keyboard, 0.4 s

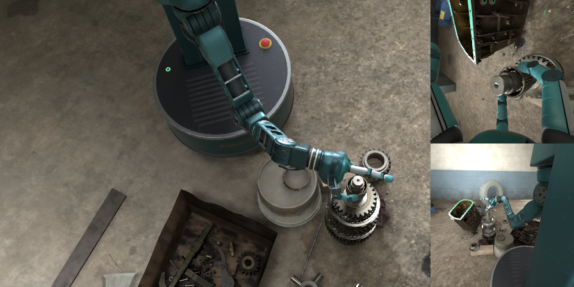R 159 1432 497, 68 69 -24, -66 72 21, 108, tips 0 -108 139, 35 20 154, -34 20 154. Camera 1909, -16 90 41, 98 18 0

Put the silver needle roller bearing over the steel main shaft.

> f7 x15
